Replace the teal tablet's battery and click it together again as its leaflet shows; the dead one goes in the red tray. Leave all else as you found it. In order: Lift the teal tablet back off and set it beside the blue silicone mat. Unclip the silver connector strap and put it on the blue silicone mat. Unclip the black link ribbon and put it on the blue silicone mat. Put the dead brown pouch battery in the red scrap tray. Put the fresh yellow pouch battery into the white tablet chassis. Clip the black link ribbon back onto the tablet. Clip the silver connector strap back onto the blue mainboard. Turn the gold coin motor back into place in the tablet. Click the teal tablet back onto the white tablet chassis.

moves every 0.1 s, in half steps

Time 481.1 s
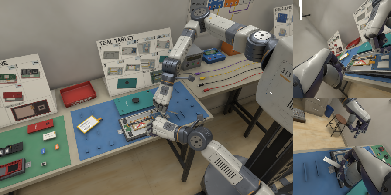C543 R524681416499600498467497406000t518534606i520552607m507544566r490542558l478541553e571606506 L507670380451583528572556460000t521456580i518455623m506457574r490459566l478461560e604661299

R538510497502446500500
R535512500502450500500t500505498i500496499m500500498r500500498l500500498
R529514501502454500500
R524518500502458500500
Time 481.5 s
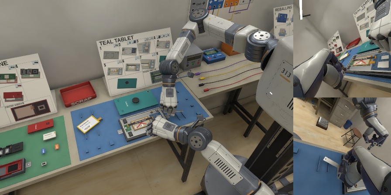C543 R531683416500600499504499400000t518534607i519551607m507544564r490542557l478541552e569607505 L507671380451582528572557460000t521456580i518455623m506457574r490459566l478461560e604661299

R518518499502464500500t501506497i501496498m500501499r500501499l500501499
R514518499502470500500
R510518500502478500500
R510520500500486500500
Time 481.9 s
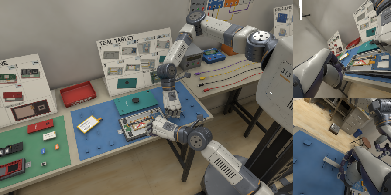C543 R535687416500600500527500404000t518534607i520550606m507545563r490543556l478542551e565609502 L507671380451582528572557460000t521456580i518455623m506457574r490459566l478461560e604661299

R508520500500494500500
R506516501
R504510501
hold
